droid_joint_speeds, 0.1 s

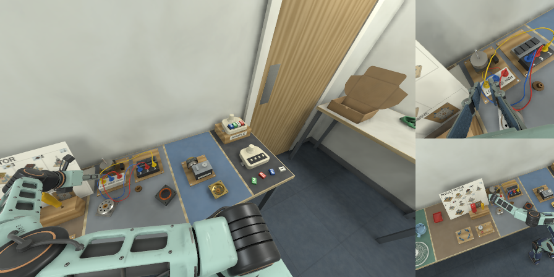R joints -79 79 -63 62 -143 -50 -124, 571 460 125, 53 -18 -83, -30 -95 1, 24. Torso joints 438. Base. Camera -5 101 757, 65 -30 -70, -41 -91 0

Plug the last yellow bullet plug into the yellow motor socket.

[-0.32, -0.50, -0.15, 0.52, -0.13, -0.09, -0.22, 0.68, 0.000, 0.000, 0.000, 0.00]
